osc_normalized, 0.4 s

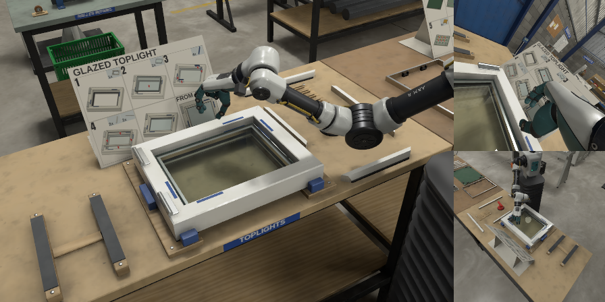R 618 -438 1037, 24 -14 -96, 84 -47 28, 34, tips 15 21 124, 23 70 125, 6 70 125, -10 41 66, -21 39 59. Base. Camera 652 597 1697, -5 -79 -61, -99 11 -6

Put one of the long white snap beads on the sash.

[-0.209, -0.541, 0.004, 0.040, -0.125, -0.394, 0.29, -0.006, -0.025, 0.006, 0.000, 0.020, 0.006, 0.000, 0.025, 0.006, -0.006, 0.003, 0.014, 0.000, -0.006, 0.012, 0.000, 0.000, 0.000]
